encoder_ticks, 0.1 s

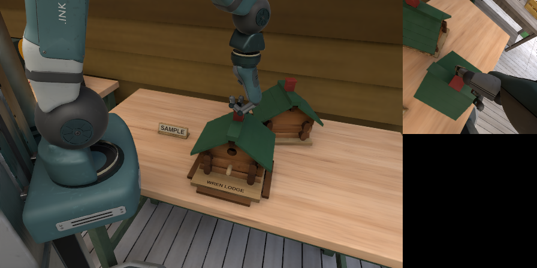R joints -8 5 124 52 55, 409 85 1056, -41 44 -80, 54 -58 -60, 0, tips 84 70 83, 22 50 73, 6 34 82. Torso joints 664. Base. Camera 132 -428 1375, 30 76 -57, 93 -35 2
1959,2101,3458,2636,2671,0,84,70,83,22,50,73,6,34,82,664,0,0,2048

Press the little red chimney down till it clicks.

1950,2105,3456,2634,2681,0,84,69,82,22,50,73,6,34,82,664,0,0,2048
